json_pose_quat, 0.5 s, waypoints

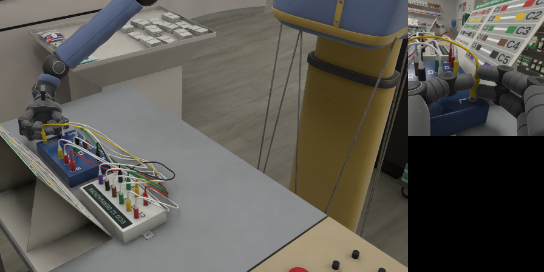R 807 -513 77, 54 84 -2, 84 -54 6, 1, tips 0 -13 160, 15 10 161, -15 11 161. Base. Camera 1382 606 836, -64 -55 -54, -67 75 3
{"arm": {"position": [0.807, -0.513, 0.077], "rotation": [0.317, -0.617, -0.360, -0.623], "gripper": 0.001, "thumb": [0.000, -0.013, 0.160], "index": [0.015, 0.010, 0.161], "middle": [-0.015, 0.011, 0.161]}, "base": [0.000, 0.000, 0.000]}

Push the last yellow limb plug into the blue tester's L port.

{"arm": {"position": [0.805, -0.515, 0.060], "rotation": [0.316, -0.620, -0.361, -0.620], "gripper": 0.000, "thumb": [0.000, 0.005, 0.147], "index": [0.015, -0.006, 0.152], "middle": [-0.015, -0.006, 0.151]}}
